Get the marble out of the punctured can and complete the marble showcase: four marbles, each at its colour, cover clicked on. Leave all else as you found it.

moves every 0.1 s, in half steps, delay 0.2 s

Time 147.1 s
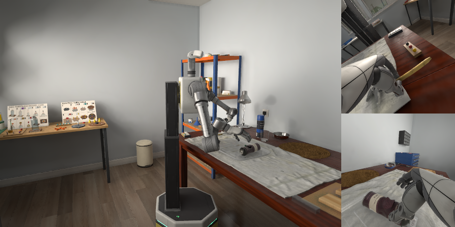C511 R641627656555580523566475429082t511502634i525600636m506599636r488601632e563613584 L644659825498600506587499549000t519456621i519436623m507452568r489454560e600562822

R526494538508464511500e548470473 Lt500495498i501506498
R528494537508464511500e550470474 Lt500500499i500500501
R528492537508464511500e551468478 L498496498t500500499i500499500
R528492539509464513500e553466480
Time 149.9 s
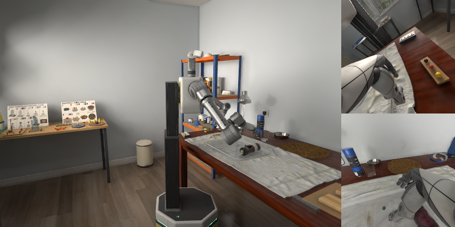C511 R655625678510582556599500483082t511502634i525600636m506599636r488601632e590595573 L624642812500600500580500560017t516473622i517426623m507453580r489456572e579546838

hold
Rt500499500i498503500m500491498r500496499
Rt499494501i495507500m499467486r499474494
Rt498490500i493510499m499455466r500449472
Rt499491499i494508498m501463454r500453453
Rt499495499i497504499m501483466r504474454
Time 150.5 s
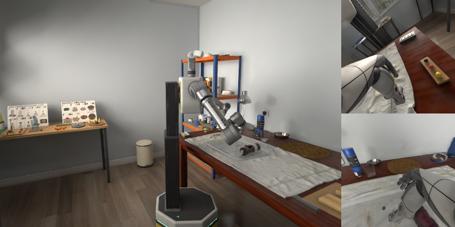C511 R655625678510582556599500483077t510497634i521606636m506574626r487581628e590595573 L624642812500600500580500560017t516473622i517426623m507453580r489456572e579546838

Ri498502499m501495486
Rm500498493
Rm500500495r500500494
Rr500501495
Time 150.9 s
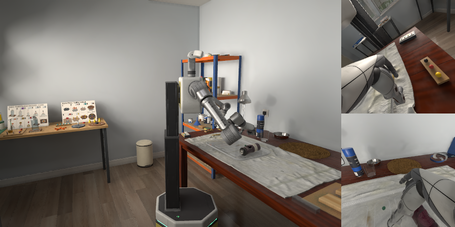C511 R655625678510582556599500483074t509490633i517612634m506547585r489542577e590595573 L624642812500600500580500560017t516473622i517426623m507453580r489456572e579546838

hold
hold
hold
hold
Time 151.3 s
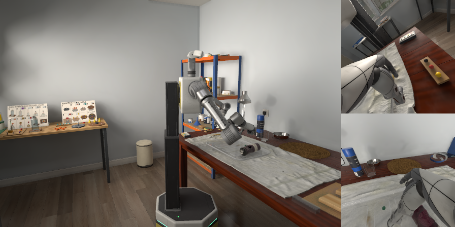C511 R655625678510582556599500483074t509490633i516612634m506547581r489543571e590595573 L624642812500600500580500560017t516473622i517426623m507453580r489456572e579546838

hold
Lt499502503i499496504
Lt497511509i498485510
Lt495525512i499472511
Lt494532507i500470506
Li501483501
Li501491498
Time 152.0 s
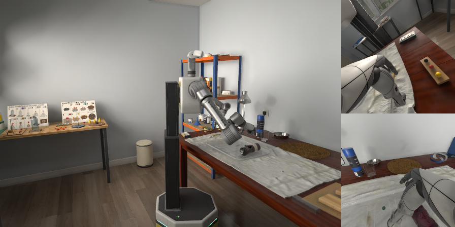C511 R655625678510582556599500483074t509490633i516612634m506547581r489543571e590595573 L624642812500600500580500560057t511497635i516397636m507453580r489456572e579546838

Lt499505499
hold
hold
Li500496499
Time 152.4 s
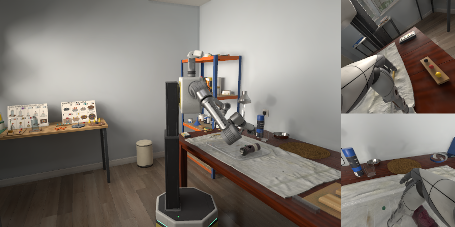C511 R655625678510582556599500483074t509490633i516612634m506547581r489543571e590595573 L624642812500600500580500560071t509510633i517392636m507453580r489456572e579546838

hold
hold
hold
hold
hold
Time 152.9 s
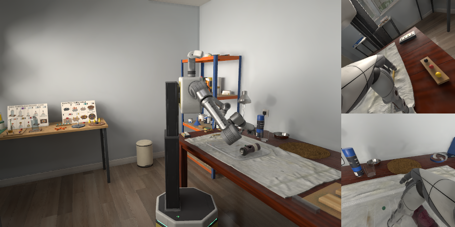C511 R655625678510582556599500483074t509490633i516612634m506547581r489543571e590595573 L624642812500600500580500560074t509510633i517388634m507453580r489456572e579546838

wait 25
R498504500498500500500t500502500i500498501 L493494503498484502500t501497501i500502501
R497508505496502501500t501503501i500496502 L487492509499470504500t500490502i500507502m500500499r500500499
R498510509496504501500t501504500 L484490511499462504500t501497500i500501500m499500500r500500499
R500510508496504501500i500495501 L483490509499462504500t501497500i500502500r499500500
R499510506496504501500t501504500i500497500 L483490509499462504500t500499500i500503500r500500501
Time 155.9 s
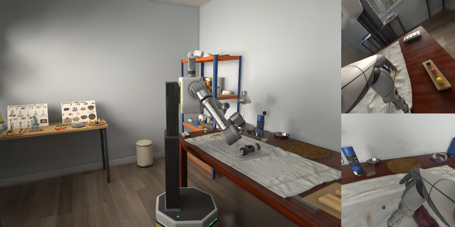C511 R655627680510583555598500482069t509493634i516609635m506547581r489543571e590596575 L622641813498600499568502573065t510504634i517393636m507453580r489456571e575545840

R499510506496502501500t501504500 L483490509499464504500t500486502i500515503m500500498r500500499
R499510506494502501500 L483490509499464504500t500500499i500501500m501500500r501500500
R497510507494504501500t501504500i500502498 L483490509499464504500t500500499i500500499
R497510507496504501500i500499498 L483490509499462504500t500501499m500500501r500500501
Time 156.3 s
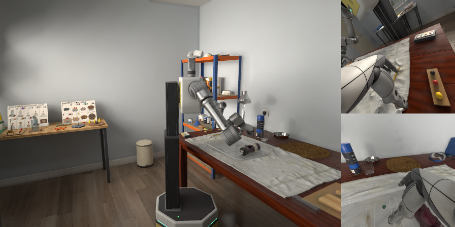C511 R655629681510585552598500480060t510499634i516601637m506547581r489543571e592598579 L619640816494600497546505589054t511497635i517401637m506453579r489456571e569542842

R499510506496504501500t500512501i500496501m500500498r500500499 L481490510499462504500t501496500i500502499
R499510506496502501500t500502500i499503499m500500499r500501500 L481490510499464504500t501496500i500504500
R500510508496502501500t501502500i500500499 L483490509499464504500t501496500i500505500
R499510506494504501500t500500499i500496498m500500501r500500501 L483492507497464505500t501496500i500505500
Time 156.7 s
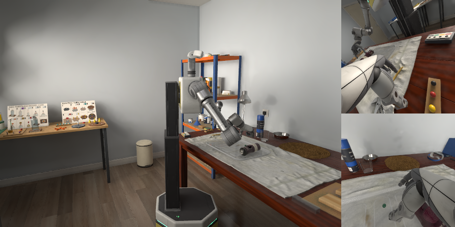C511 R655632683511587549597500477053t511506634i516602637m506547579r489543571e592600582 L616638818491599495520507598054t511497634i517400635m507453580r489456572e562538844

R499510506494504501500t500503500i500496498 L483492509499462504500t500492500i500508500m500500499r500500499
R500510508496504501500t501503500i500495499e511502516 L483494509499462504500t501475498i501524498m500500497r500500497
R499510506496504501500t501504500e511502516 L481496510499464504500t500499500i499501500m500500501r500501500
R499510506496502501500t501504500i500494500 L481498510499464504500t499504500i499497500m500500501r500500501
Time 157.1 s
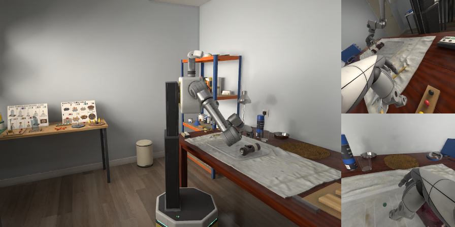C511 R655634685511589545597500475049t512508634i516597635m506547580r489543572e594601586 L613637820489599491492508599035t513485634i517414635m507453579r489456570e556534845

R497510507496502501500t501512500i501487500m500500499r500500498 L483498509499464504500t499507500
R499510506494504501500t502528497i502472497m500500496r500500497 L483498509499462504500
R499510506t500499500i499500500m500499500r500500501 L481500510499462504500i500502500
R497510507496502501500t499493501i499507501m500500502r500500501 L481502510499464504500t500497500i500505500
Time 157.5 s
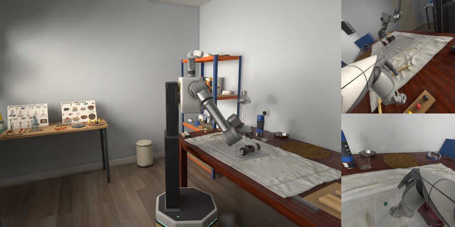C511 R656637686512590542596500472025t514522634i517579635m506547579r489543570e595603589 L609637822488598487466508594039t512487634i516411635m506453580r489457571e550530845

R497510507494502501500t499493501i499507501m500500502 L483502509499464504500t500495500
R499510506494504501500t500501500 L483504507499464504500t501479497i502520497m500500498r500500498
R500510508496504501500t500501500i500498500 L483506507501464504500t500501500i500502500m500500501r500500501
R500510508496504501500t500502500 L481506510501462504500t500503501i500500501m500500501r500500501
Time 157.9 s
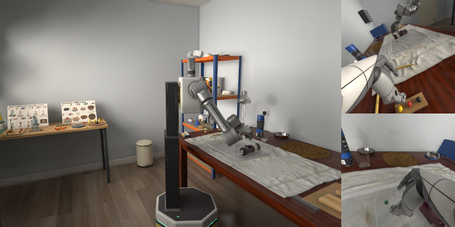C511 R656639688512592538596500470031t513518634i516584635m506547580r489543571e596604593 L606638824489598483442508581026t514479633i517421635m507453579r489456571e546525845

R499510506496504501500t501510499i501491499m500500499r500500499 L481506510499462504500t499504501i499497501r500500501
R499510506496502501500t500501500i500498500m500500501r500500501 L483508509498464502500t501497500
R499510506496502501500t500501500i500497500m500500501r500500501 L483510509501464504500t501495500i500504500
R499510506494504501500t500499500i500499500 L481510508501464504500t501495500
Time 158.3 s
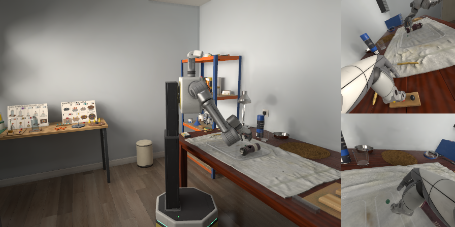C511 R656642690512593535595500468023t514524634i517578635m507547580r489543571e596606597 L603639827491597479422506562026t514479634i516422635m507453580r489456572e542522845

R499508506t501515497i501485497m500500498r500500498 L481510508499464504500i500504500
R499504504498502500500t500501500i499499500m500501500r500500499 L481510510499462504500t501496500i500504500
Rt500501500i499500500m500500501 L483510509501462504500i500504500
Rt499496501i499504501m500500501r500500501 L483510507501464504500t501497500i500504500e477500498
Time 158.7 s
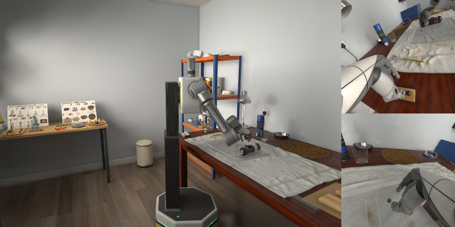C511 R656644691512594532594500466013t515530633i517571634m507547579r489543570e597607600 L600642829493597476408503539019t515474634i517426636m507453580r489456572e538520845

L483508505501466504500t501497501
L489504504501478504500t501490498i501512497m500500499r500500498
Lt502478493i503522492m500500496r500500497
L500498498t500501500i499497500m500500501r500500501
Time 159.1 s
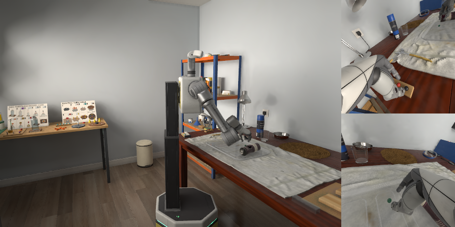C511 R656644691512594532594500466019t515526634i516575635m507547580r489543571e597606600 L597644831495596474401500517010t515469634i517432635m507453580r489456571e533520844

Lm500500502r500500502
Li498487504
hold
L497496496
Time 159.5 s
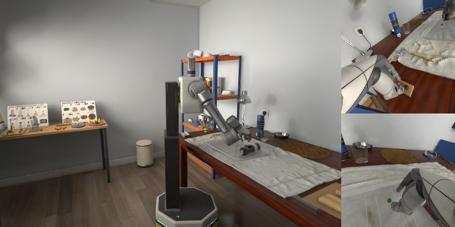C511 R656644691512594532594500466019t515526634i516575635m507547580r489543571e597606600 L597644831495597474401499516010t515468634i516431635m507453580r489456572e532520844

L499496496
L499496496
hold
hold
R502526508e504502509 L497524493
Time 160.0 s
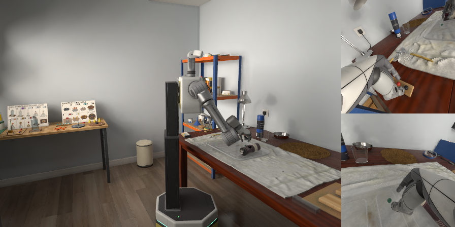C511 R656644691512594532594500466019t515526634i516575635m507547580r489543571e597606600 L597644831495597475401499516012t515469634i516430636m507453580r489456572e532520844

R505550515e502508520 L496550489
R505552517 L497552486500500498500
R503538514 L498538490
R501520506500500500500 L497520493
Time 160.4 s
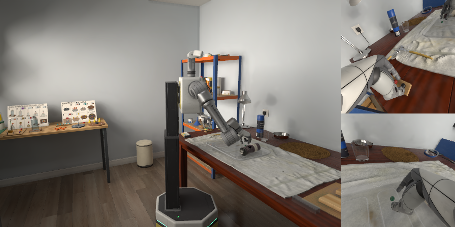C511 R657652694512594532594500466019t515526634i516575635m507547580r489543571e597608603 L597652829496597474401500516012t515469634i516430636m507453580r489456572e530529844

hold
hold
Rt500501500i500499500 Lt500499500i500502500
Rt501504500i500496500 Lt501496500i501505500
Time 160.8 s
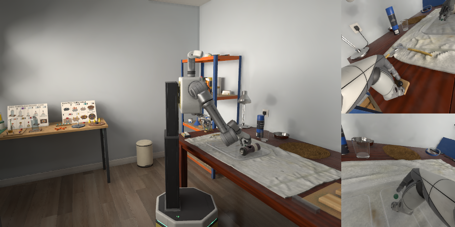C511 R657655695511594532594500466019t515526634i516575635m507547580r489543571e596609604 L597655828496597474401500516012t515470634i516430636m507453580r489456572e529533844

hold
Rt501504500i500496500 Lt500496500i500506500
Rt501503500i500496500 Lt501496500i500505500
Rt500503500i500496500 Lt501496500i500500499
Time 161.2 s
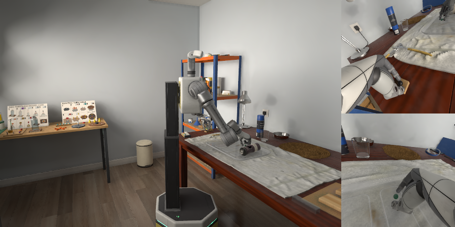C511 R657655695512594532594500466013t515530634i516572635m507547580r489543571e596609604 L597655828496597474401500516007t516466634i517434636m507453580r489456572e529533844

Rt500503500i500496500 Lt501496500i500499499
Rt500503500i500496500 Lt500497499i501506499r500500499
Rt500503500i500495500 Lt500494498i501512498m500500497r500500497
Rt500503500i500495500 Lt501490497i502515496
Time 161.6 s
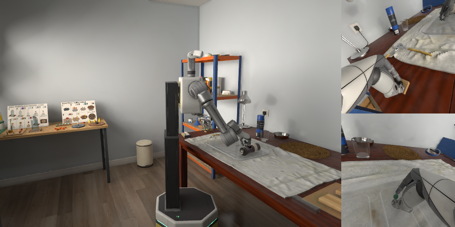C511 R657655695512594532594500466007t516534634i517567635m507547580r489543571e596609604 L597655828496597474401500516004t516464634i517435636m507453580r489456571e529532844

Rt501503500i501495500 Lt501489497m500500496r500500497
Rt500501500i500498499 Lt501488497m500500497r500500497
Rt500505499i501494498m500500498r500500499 Lt501488496m500500497r500500497
Rt501510497i502491497m500500496r500500497 Lt501488496m500500497r500500497
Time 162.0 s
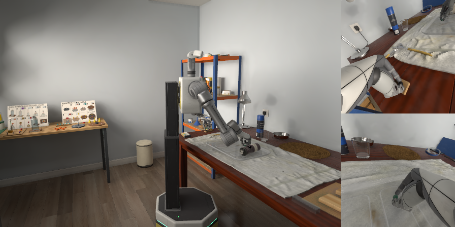C511 R658655695512594532594500466004t516535634i517563636m507547580r489543571e596609604 L597655828496597474401500516003t516464634i517438636m507452576r489456567e529533844

Rt501511496i502490496 Lt501488496m500500497r500499497
Rt501512496i501489496m500500497r500500497 Lt501488497m500500497r500499497
Rt501511497m500500497r500500497 Lt501488497m500500497r500499497
Rt501511497m500500497r500500497 Lt501488497m500500497
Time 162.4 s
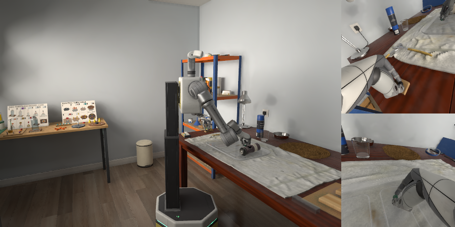C511 R657655695512594532594500466002t516536634i517562635m507547576r489544568e596609604 L597655828496597474401500516003t516464634i517438636m507452572r489455563e529533844

Rt501511497i502490497m500500497r500500497 Lt501488497m500500497r500499498
Rt501512497m500500497r500501497 Lt501488496m500499497
Lt501488496r500499499
Rt501511497m500500497r500501497 Lt501488496
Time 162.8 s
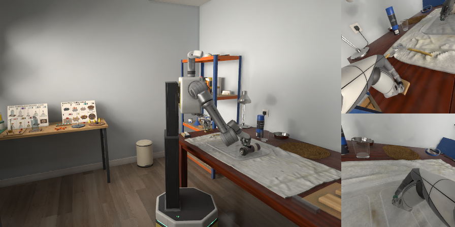C511 R657655695512594532594500466002t516536634i518562635m507547572r489544564e596609604 L597655828496597474401500516003t516464634i517438636m507452569r489454561e529533844

R500498498 Lt501488497
Rt501511496m500501497r500501498 Lt501488497
Lt501488497
Lt501488496
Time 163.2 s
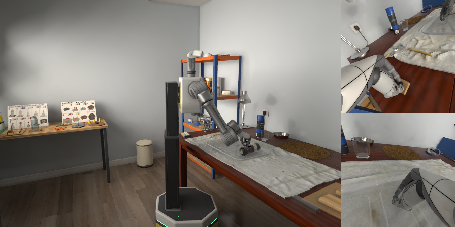C511 R658655695512594532594500466002t516537634i518562635m507548569r489545561e596609604 L597655828496597474401500516003t516464634i517438636m507451568r489454560e529533844

Lt501488496
Lt501488496
Lt501488497
Lt501488497
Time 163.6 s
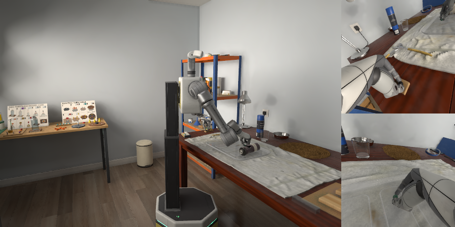C511 R658655695512594532594500466003t516537634i518562635m507548568r489546561e596609604 L597655828496597474401500516003t516464634i517438636m507451568r489454560e529533844

Lt501488496
L497496496t501488496
R500480498 L498474498t501488496
R500456498 L500448498t501488496
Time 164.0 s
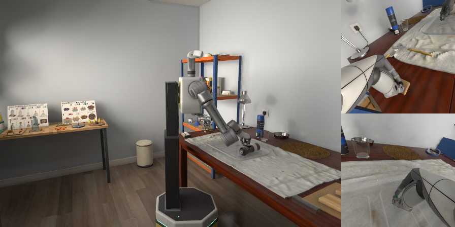C511 R658655695512594532594500466003t516537634i518562635m507548568r489546561e596609604 L597655828496597474401500516003t516464634i517438636m507451568r489454560e529532844

R497432496e522484496 L509428492500498500500t501488496
R495424497500498500500e526480495 L523422483498496500500t501488496
R493434503500496500500e524484499 L550436464496494501500t501488497
R492454510500494500500 L573458445496492501500t501488497
